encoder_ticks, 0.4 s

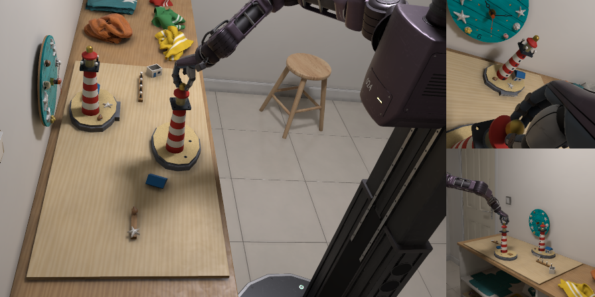R joints 75 64 -106 102 36 -66 103, 492 -354 282, 0 1 -100, 73 -68 0, 13, tips 13 26 104, 20 53 105, 5 52 105, -8 35 47, -18 35 43. Torso joints 920. Base. Camera 669 783 1032, -22 -74 -64, -98 14 17
2905,2780,847,3209,2455,1298,3219,13,13,26,104,20,53,105,5,52,105,-8,35,47,-18,35,43,920,0,0,2048

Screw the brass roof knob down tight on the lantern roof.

3056,2588,648,3044,2766,1105,3640,0,14,39,100,19,45,103,5,46,102,-9,36,47,-18,35,42,916,0,0,2048
